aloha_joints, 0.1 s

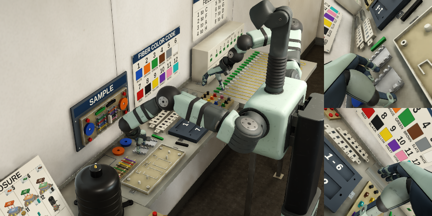R joints 160 64 30 135 58 10 -29, 429 -291 178, 0 1 -100, 100 0 0, 81, tips 13 -10 103, 18 89 104, 3 90 105, -11 90 102. L joints 107 0 -11 66 -52 -21 -49, 576 107 22, 0 0 -100, -25 97 0, 35, tips 13 -6 105, 13 -72 105, 5 -36 62, -8 -34 56. Torso joints 793. Base. Camera -364 1410 1194, 46 -72 -52, -85 -52 -2
[1.872, -0.007, -0.195, 1.145, -0.899, -0.367, -0.861, 0.44, 0.013, -0.006, 0.105, 0.013, -0.072, 0.105, 0.005, -0.036, 0.062, -0.008, -0.034, 0.056, 2.797, 1.110, 0.522, 2.356, 1.019, 0.168, -0.504, 1.00, 0.013, -0.010, 0.103, 0.018, 0.089, 0.104, 0.003, 0.090, 0.105, -0.011, 0.090, 0.102, 0.793, 0.000, 0.000, 0.000]

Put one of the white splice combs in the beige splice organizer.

[1.855, -0.006, -0.192, 1.132, -0.895, -0.365, -0.864, 0.44, 0.013, -0.006, 0.105, 0.013, -0.073, 0.105, 0.005, -0.036, 0.062, -0.008, -0.034, 0.056, 2.797, 1.110, 0.522, 2.356, 1.019, 0.168, -0.503, 1.00, 0.013, -0.010, 0.103, 0.018, 0.089, 0.104, 0.003, 0.090, 0.105, -0.011, 0.090, 0.102, 0.793, 0.000, 0.000, 0.000]
